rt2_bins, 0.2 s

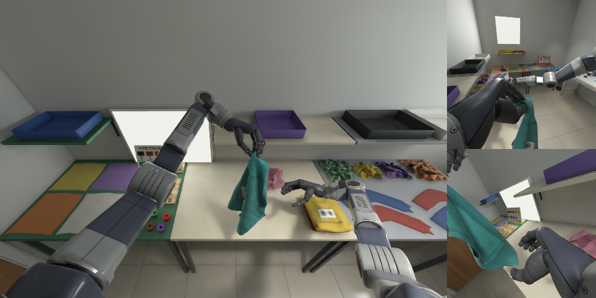R 520 -283 1052, -35 79 -50, 89 44 8, 51, tips 15 14 124, 21 80 125, 4 80 126, -12 81 122, -27 83 109. L 504 -94 1313, -65 -25 -72, -9 96 -26, 0, tips 16 -47 121, 21 -61 126, 4 -58 124, -12 -54 122, -28 -57 109. Base. Head 0 40. Camera 121 -2 1662, 76 0 -64, 0 -100 0

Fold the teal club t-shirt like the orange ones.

0 137 140 128 111 123 146 122 128 129 128 127 127 128 128 128 128 128 128 128 128 128 128 128 128 128 128 128 128 255 128 128 128 128 128 128 128 128 128 128 128 128 128 128 128 128 128 128 128 128
